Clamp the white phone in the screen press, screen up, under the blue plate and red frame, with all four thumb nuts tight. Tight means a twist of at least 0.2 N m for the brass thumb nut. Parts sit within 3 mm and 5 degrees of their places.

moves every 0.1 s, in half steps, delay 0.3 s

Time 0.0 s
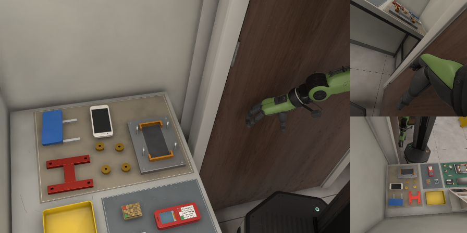C548 R605730450500600499401500512096t515488623i521606624m504606625r487607622e686636444

hold
Rm500498500
Ri498500500m500481499r500489501
Ri496500500m500456485r500458494
Ri495500500m502446462r502437467
Rm502461457r503451448
Ri498500500m502484471r502480459
Rr501497481
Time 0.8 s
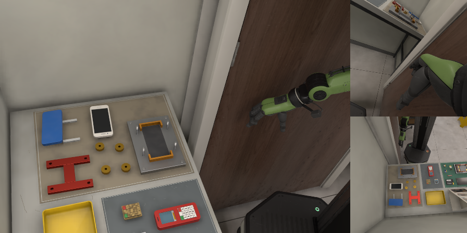C548 R605730450500600499401500512085t515488623i518605624m504570616r487575619e686636444

Rm500499494r500499493
Rm500500495r500500495
R491486500
R477464503
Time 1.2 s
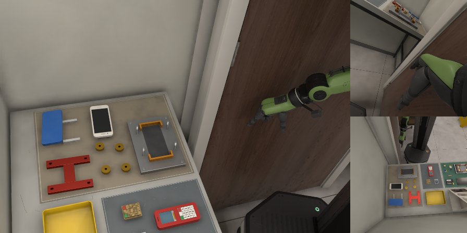C548 R605730450500600499401500512072t515488623i515605624m506544578r490539570e686636444

R464446504
R458438505
R456434506
R456434506
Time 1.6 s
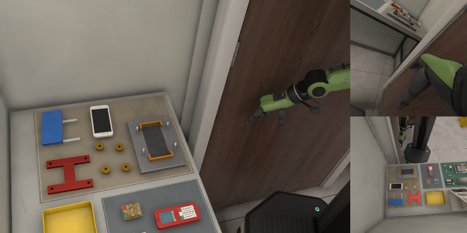C548 R602725450500600499401500512072t515488623i515606624m506544574r490540567e686636444

R458436505
R458436505
R462442503
R468452503
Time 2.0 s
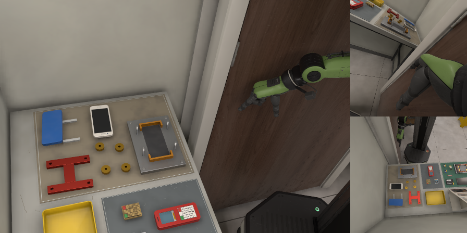C548 R593712452500600499401500512072t515488623i515606624m506544574r490540567e685637444

R480470501
hold
hold
hold
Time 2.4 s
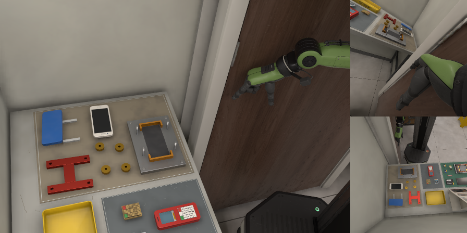C548 R585700452500600499401500512072t515488623i515606624m506544574r490540567e681637444

R500500500 B500500501
B500500507
B501500517
R500500500 B502500529
R499500498500500500500 B503500540
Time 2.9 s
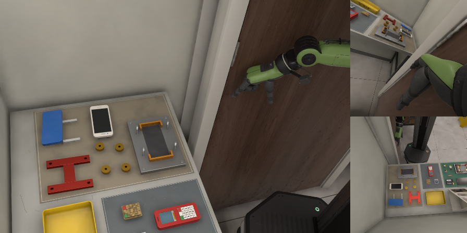C548 R585700452500600499401500512072t515488623i515606624m506544574r490540567e681638445

B504500551
B504500560
R499500498 B505500567
B505500573
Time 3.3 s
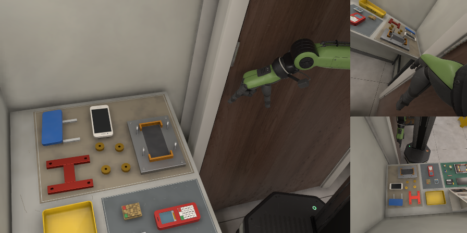C548 R580700443500600499400500503072t515488623i515606624m506544574r490540567e675638444

B505500578
B505500581
B506500581
B506500581
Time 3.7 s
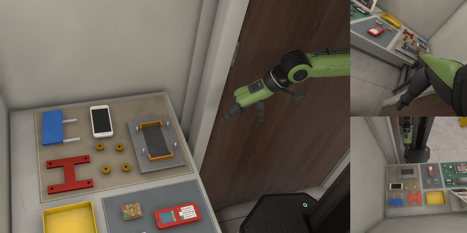C548 R572700423500600499402500483072t515488623i515606624m506544574r490540567e664638443

B506500579
B505500574
B505500568
B504500561
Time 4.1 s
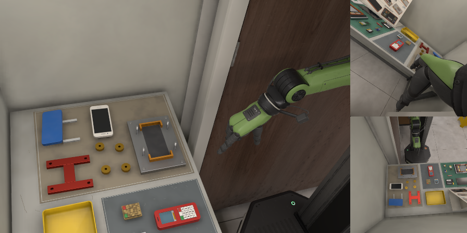C548 R568700400500600499407500463072t515488623i515606624m506544574r490540567e656638439

B504500552
B503500542
B502500532
R501500502 B501500520
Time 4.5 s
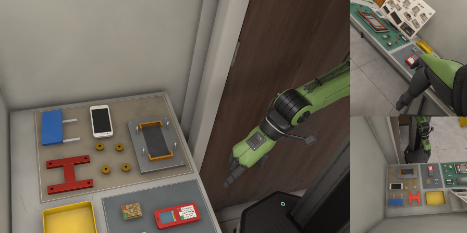C548 R569700378501600499417500445072t515488623i515606624m506544574r490540567e647638434

R501500502 B502500507
R501500502 B508500493
B520500478
B534499462
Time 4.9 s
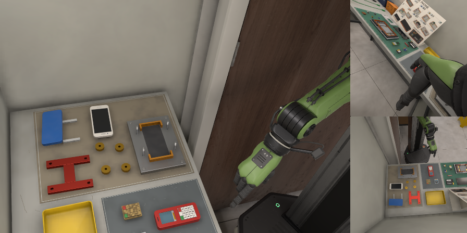C548 R571700367501600499422500437072t515488623i515606624m506544574r490540567e643638431

R492502497 B547498449
R492504497 B556497440
B561497436
B563496434
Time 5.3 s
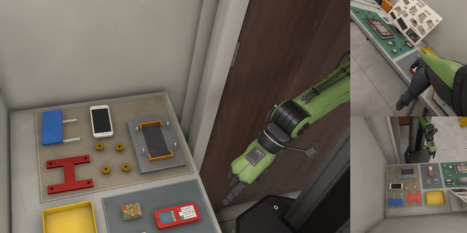C548 R564699369500600499419499441072t515488623i515606624m506544574r490540567e639638428

B561497435
B554497442
B544498452
B532499465
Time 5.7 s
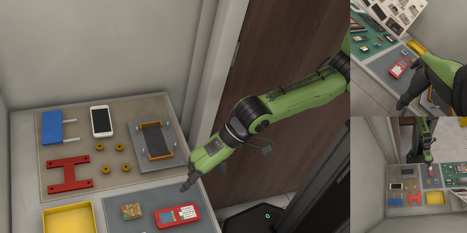C548 R538700375500600499410500457072t515488623i515606624m506544574r490540567e624638420

B518499482
hold
R506496499
hold
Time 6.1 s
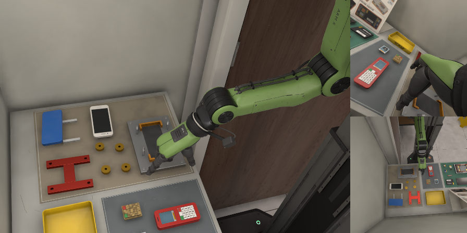C548 R520700384501600499404500471072t515488623i515606624m506544574r490540567e611638416

hold
hold
R485492514501502511500t500504501i500496501
R475480530500502522500t500512502i500489502
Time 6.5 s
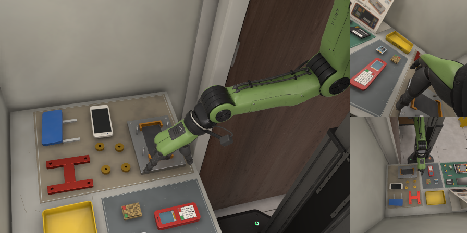C548 R519699384500600499404500472072t515488623i515606624m506544574r490540567e610638415

R467472541498502532500t500512501i500487501
R461468546497502535500t500512500i500488500
R456470551495500536500t500503500i500496500r500500499
R452470553495498538500t500517500i500484500m500500497r500500497
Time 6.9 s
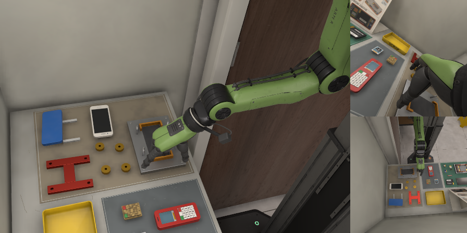C548 R515697388490599499404490472059t515496625i515597626m506544574r490540567e611637421

R455474554495496538500t500505500i500495500m500500499r500500499
R457478553494494537500t501514499i501487499m500500498r500501499
R456484551495492536500t500494500i500508500m500500502r500500502
R452488548496492533500
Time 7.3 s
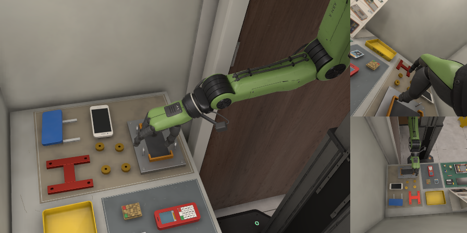C548 R506691397467594496409467473044t515506625i515586626m506544573r490540565e611636430

R452492546501498515500t499492500i499509500r500500501
R450496543507504496500
R450500538513510482500
R452504535519514475500
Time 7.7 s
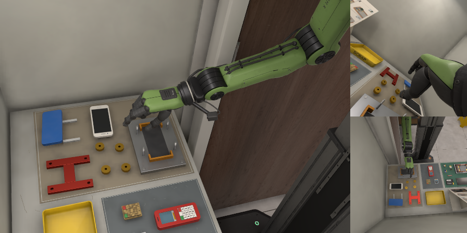C548 R495687409443582490423443471043t515507625i515587626m506544574r490540566e604633442

R454510534520514472500
R457516535522514471500
R457522535522514471500
R459524534521512470500
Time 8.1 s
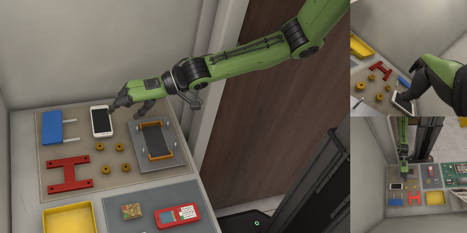C548 R487687417452588500416454471045t515506625i515588626m506544574r490540566e597633443

R461526530521510470500
R464524527519508471500
R470526524514506475500
R475530521511504481500
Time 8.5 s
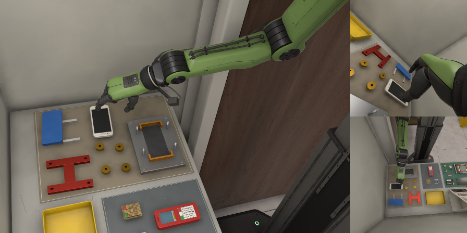C548 R478692425475595520405480475045t515506625i515588626m506544574r490540566e580633438

R479540521506500490500
R483548520
R487550515
R489542510500498500500
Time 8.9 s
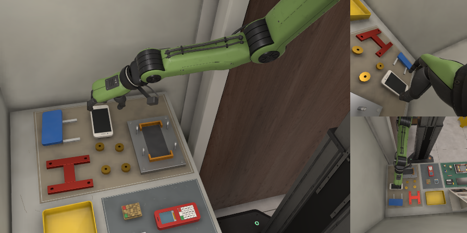C548 R473698430490595530403497478045t515506625i515588626m506544574r490540566e570632434

R494524505
R496508502
R500502500500500500500
hold
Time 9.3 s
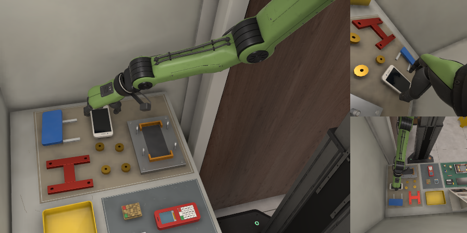C548 R470708433492595531403499477045t515506625i515588626m506544574r490540566e563630430

hold
R500498500
hold
hold
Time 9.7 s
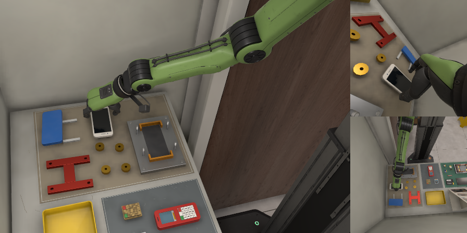C548 R470709433492595531403499477045t515506625i515588626m506544574r490540566e562629430

R502514499
R501528497498500501500
R500532496
R499526498497500499500
R499516498
hold
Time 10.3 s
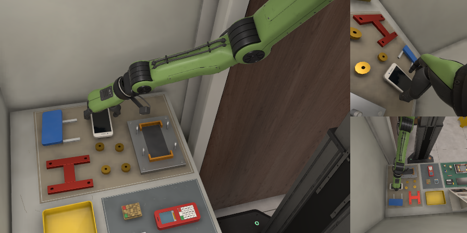C548 R470712433491595530403498477045t515506625i515588626m506544574r490540566e559629428

R500500500
R500500500500500500500
Rt500504500i500496500
hold
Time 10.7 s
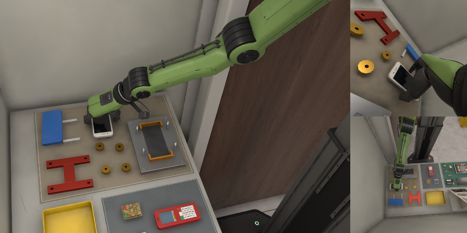C548 R470715432492595529403499477045t515506625i515588626m506544574r490540566e557628427

Ri500496500
Rt500503500i500496500
Ri500496500
Rt500503500i500495500
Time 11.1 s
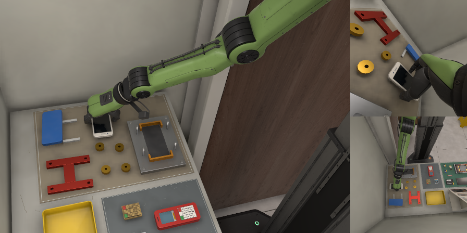C548 R470716432492595529403499477041t515509625i515585626m506544574r490540566e557628427

Rt500503500i500501500
Ri500496500m500500499
Rt501508499i501491499m500500497r500500498
Rt501512499i501486499r500500497
Rm500500497r500500497
Rt500514498i501486498m500500497r500500497
Rt501514498m500500497r500500497
Rm500500497r500500497
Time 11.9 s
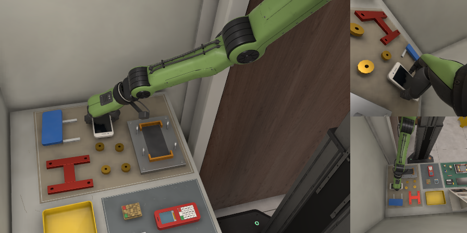C548 R470716432492595529403499477035t515512624i515580625m506544572r490540564e557628427

hold
R500496500m500500497r500501497
R500492500
R500486500t500514499m500500497r500501498
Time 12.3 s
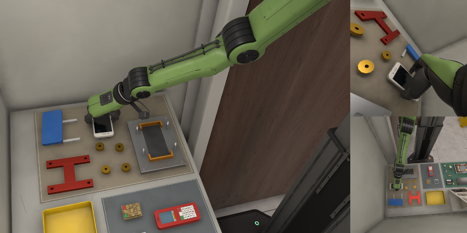C548 R470716432492595529403499477035t515512624i515580625m506544568r490540560e557628427

R500480500
R502466499503500501500m500501498r500501499
R508446498
R514428493
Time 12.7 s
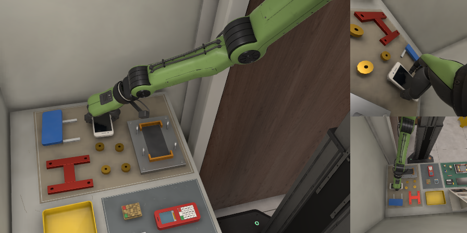C548 R470714432492595530403499477035t515512624i515580625m506544565r490541557e558628427

R525420488
R537420484
R552422479500498500500
R560422472
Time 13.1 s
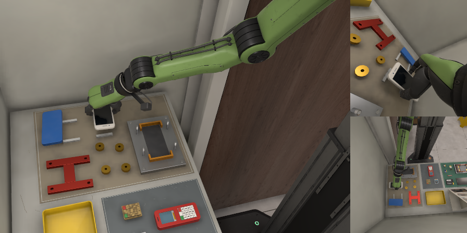C548 R471704432491595531403499477035t515512624i515580625m506545563r490542556e566631432

R564424471
R566424472499498498500
R568426471499496498500
R565426470
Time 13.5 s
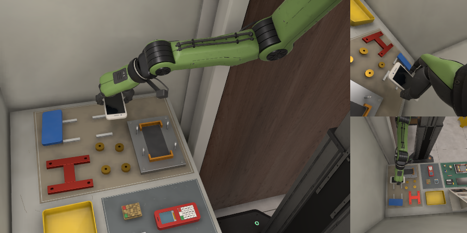C548 R481687428491595531403498476035t515512624i515580625m506545563r490542556e579633439

R565426470499498498500
R565426470497498499500
R564430471497496499500
R556438474
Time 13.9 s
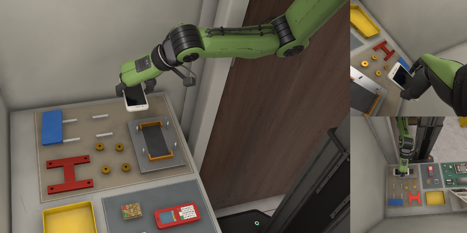C548 R497670422490595530403499474035t515512624i515580625m506545563r490542556e592632444

R543452479498498496500
R527470487
R510488493
hold
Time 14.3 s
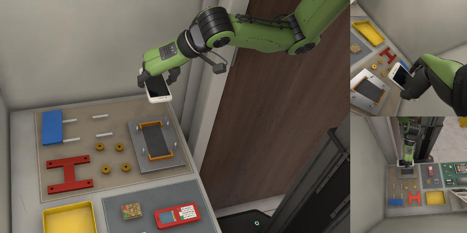C548 R509656416490595528404498472035t515512624i515580625m506545563r490542556e597632446

hold
hold
R500502500
R500510500e500510500
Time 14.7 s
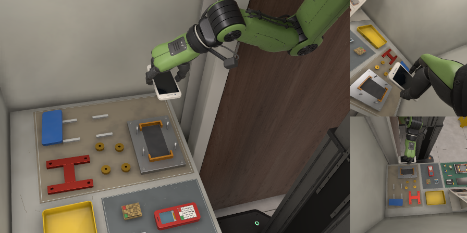C548 R512653415491596528404499472035t515512624i515580625m506545563r490542556e597632445

R500522500e500524500
R500534500e500536500
R500544500e502540499
R499552498e504542500
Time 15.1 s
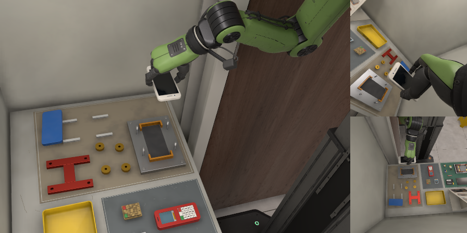C548 R512655415491596528404500472035t515512624i515580625m506545563r490542556e598633445

R501548497e504542498
R501542497e500542500
R502538499e500542500
R500540500e500542500
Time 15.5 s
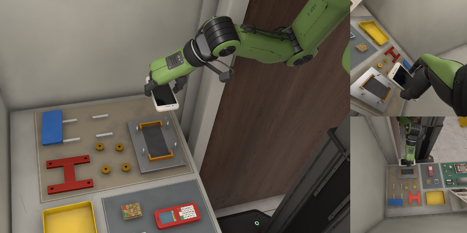C548 R511665415491596528404500472035t515512624i515580625m506545563r490542556e598641445

R500542500e500542500
R499540498e500542500
R501540497e500542500
R501540497e500542500
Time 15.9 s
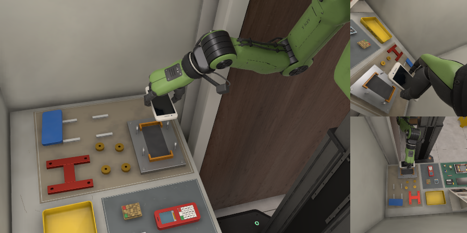C548 R512674415491596528404500472035t515512624i515580625m506545563r490542556e598650445

R500542500e500542500
R500542500e500542500
R500542500e500542500
R502540499e500542500
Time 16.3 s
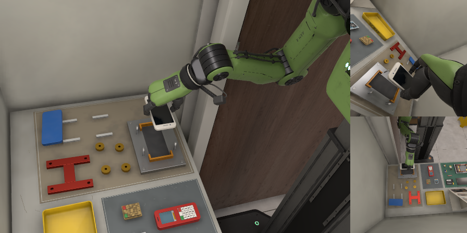C548 R512682415491596528404500472035t515512624i515580625m506545563r490542556e598659445

R502540499e500542500
R499538498e497544499
R499528498e493542499
R499514498e496526500
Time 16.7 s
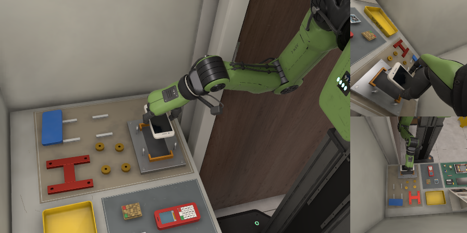C548 R512691415491596528404500472035t515512624i515580625m506545563r490542556e598668445

Re498508501
hold
hold
hold
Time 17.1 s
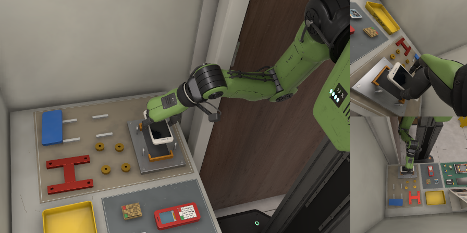C548 R511696415491596528404499472035t515512624i515580625m506545563r490542556e597676445

hold
R501528502497500499500
R501554502496500500500
R503558501496500500500
R502542499497498499500
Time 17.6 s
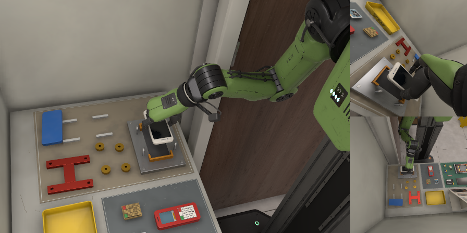C548 R511696415491596528404499472035t515512624i515580625m506545563r490542556e597675445

R499526498
R499514498498500501500
hold
hold
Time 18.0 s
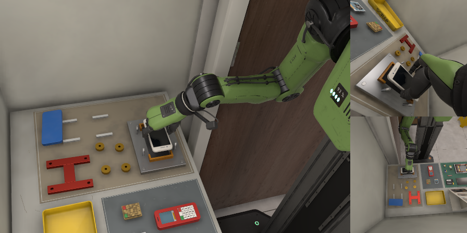C548 R512707415492596526404499472035t515512624i515580625m506545563r490542556e602675445

R500500500
R500500500
hold
hold
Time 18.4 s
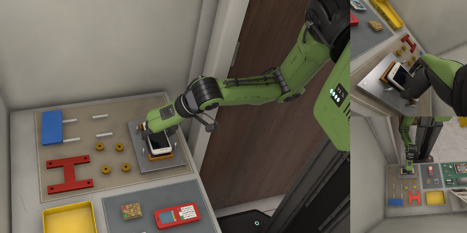C548 R512709415492597525404499471035t515512624i515580625m506545563r490542556e603675445

R497504499
R496508497499502498500
R497514499
R500516500
R500518500
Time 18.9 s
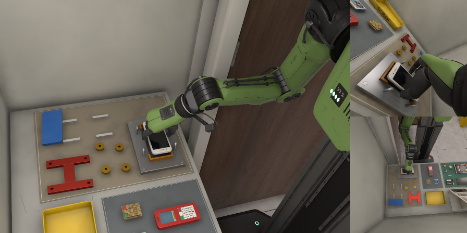C548 R511709415492597525404499471035t515512624i515580625m506545563r490542556e602675444

R500518500500500500500
R500512500500500500500
hold
hold
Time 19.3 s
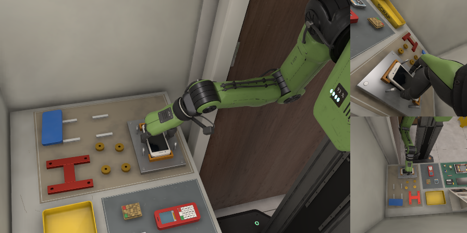C548 R511712415493597524404500472035t515512624i515580625m506545563r490542556e603676444

R501506502t502518498i503483498
R501504502t501518498
Rt501506500i501494500
Rt500499500i500501500
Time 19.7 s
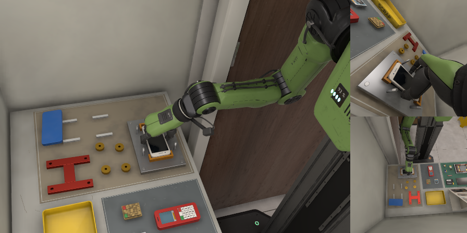C548 R511713415493597524404500472035t513512624i514579625m506545563r490542556e603676443

Rt499497500i499502500
R501504502t500496500i500503500
Rt500496500i500504500
Ri500504500
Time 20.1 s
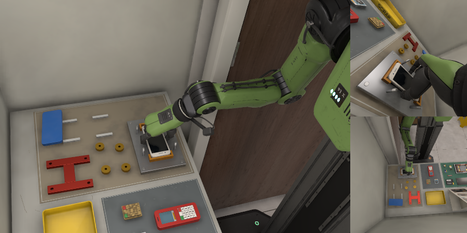C548 R511713415493597524404500472038t513510624i514581625m506545563r490542556e603676443

Rt501497500i500504500
hold
R501502502t501497500
R501500502
